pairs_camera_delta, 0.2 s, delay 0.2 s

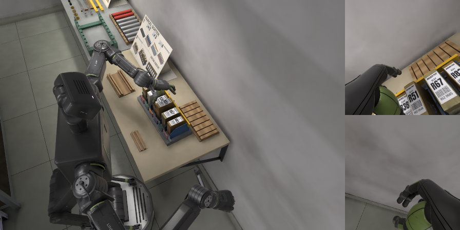R 193 358 1059, 0 58 81, 98 -17 12, 26, tips 15 26 125, 24 67 125, 6 67 125, -10 40 66, -22 39 59. L -46 -100 1453, 3 56 83, -86 43 -26, 96, tips 14 19 120, 22 -111 122, 4 -115 124, -10 -38 59, -21 -38 54. Base. Camera 1326, 1 -59 -81

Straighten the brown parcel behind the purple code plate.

R: position x=+0 y=+0 z=+0 grip=-1 thumb thumb_x=+0 thumb_y=+0 thumb_z=+0 index index_x=+0 index_y=+1 index_z=+0 middle middle_x=+0 middle_y=+0 middle_z=+0 ring ring_x=+0 ring_y=+0 ring_z=+0 little little_x=+0 little_y=+0 little_z=+0 | L: position x=+0 y=+20 z=+25 rotation rx=-0.2 ry=+0.8 rz=+0.5 thumb thumb_x=+0 thumb_y=+0 thumb_z=+0 index index_x=+0 index_y=-3 index_z=-1 middle middle_x=+0 middle_y=+0 middle_z=+0 ring ring_x=+0 ring_y=+0 ring_z=-1 little little_x=+1 little_y=+0 little_z=+0 | base forward=+0 left=+0 turn_left=+0.0
